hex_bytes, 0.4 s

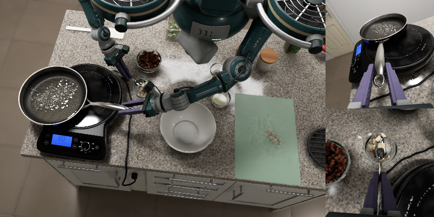R -104 1099 666, 41 86 -31, -52 -6 -85, 6. L -104 1002 471, -86 51 9, 22 20 96, 26. Camera 1159, 4 90 43, 100 -4 0

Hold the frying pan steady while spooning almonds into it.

8308237869445EE836FFA800800800800800800FFF
